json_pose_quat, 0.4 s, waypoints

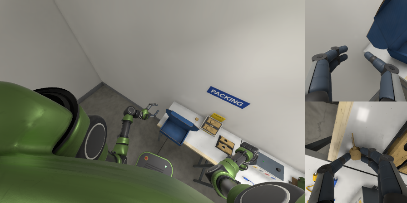R 328 -538 20, 0 0 -100, 97 22 0, 22, tips 0 -21 146, 12 18 147, -12 18 147. L 500 140 200, 81 -57 -15, -49 -50 -71, 40, tips 0 29 146, 12 -28 146, -12 -28 146. Base. Camera 98 23 964, 50 19 -84, 35 -94 0
{"right": {"position": [0.328, -0.538, 0.020], "rotation": [0.000, 0.623, 0.782, 0.000], "gripper": 0.022, "thumb": [0.000, -0.021, 0.146], "index": [0.012, 0.018, 0.147], "middle": [-0.012, 0.018, 0.147]}, "left": {"position": [0.500, 0.140, 0.200], "rotation": [0.059, -0.576, 0.494, -0.648], "gripper": 0.040, "thumb": [0.000, 0.029, 0.146], "index": [0.012, -0.028, 0.146], "middle": [-0.012, -0.028, 0.146]}, "base": [0.000, 0.000, 0.000]}

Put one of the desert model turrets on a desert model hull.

{"right": {"position": [0.333, -0.546, 0.045], "rotation": [0.005, 0.673, 0.739, 0.002], "gripper": 0.007, "thumb": [0.000, -0.016, 0.144], "index": [0.012, 0.013, 0.145], "middle": [-0.012, 0.015, 0.146]}}
